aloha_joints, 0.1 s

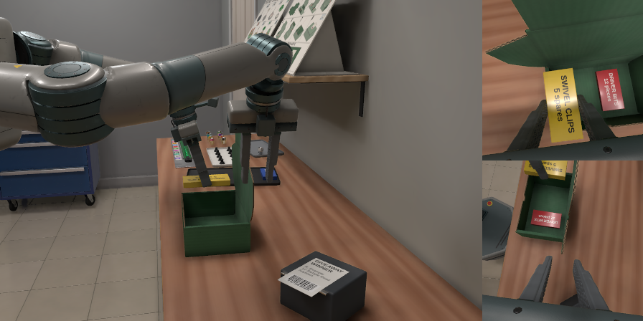R joints 84 10 -74 62 -86 90 -58, 713 27 1016, -11 31 -94, 95 32 0, 40. L joints 68 51 -75 128 -119 97 91, 539 266 926, 26 10 -96, 33 -95 -1, 55. Torso joints 733. Base. Camera 832 -852 1298, -16 95 -27, 99 17 -1
[1.187, 0.893, -1.309, 2.231, -2.070, 1.700, 1.592, 0.43, 1.461, 0.183, -1.285, 1.082, -1.509, 1.575, -1.004, 0.31, 0.733, 0.000, 0.000, 0.000]

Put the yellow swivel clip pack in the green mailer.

[1.170, 0.780, -1.331, 2.157, -2.120, 1.707, 1.619, 0.41, 1.460, 0.183, -1.285, 1.085, -1.510, 1.574, -1.002, 0.31, 0.734, 0.000, 0.000, 0.000]
